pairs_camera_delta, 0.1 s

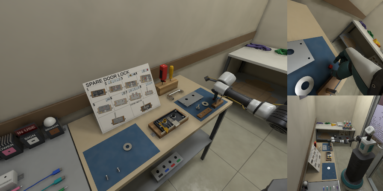R 506 4 983, 3 79 61, 44 -55 71, 13, tips 15 27 124, 15 66 125, 6 43 75, -10 40 66, -21 39 60. Base. Camera 1452, -3 -79 -61

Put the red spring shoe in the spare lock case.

position x=+0 y=+8 z=+6 rotation rx=+0.1 ry=-0.1 rz=-0.1 grip=-1 thumb thumb_x=+0 thumb_y=+0 thumb_z=+0 index index_x=+0 index_y=+0 index_z=+0 middle middle_x=+0 middle_y=+0 middle_z=+0 ring ring_x=+0 ring_y=+0 ring_z=+0 little little_x=+0 little_y=+0 little_z=+0
